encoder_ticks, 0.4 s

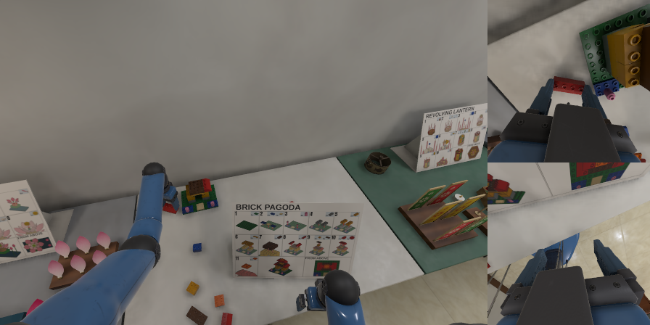R joints 2 -33 136 0 -103 0, 232 -221 72, 0 0 -100, -3 -100 0, 94. L joints 12 33 56 0 -88 -27, 613 326 31, 1 0 -100, -27 -96 0, 57. Torso joints 660. Base. Camera 109 0 846, 68 0 -73, 0 -100 0
2071,1673,3595,2048,877,2044,94,2182,2421,2682,2050,1044,1736,57,660,0,0,2048

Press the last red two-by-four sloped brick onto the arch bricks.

2072,1672,3596,2048,877,2043,94,2182,2416,2715,2050,1017,1737,46,660,0,0,2048
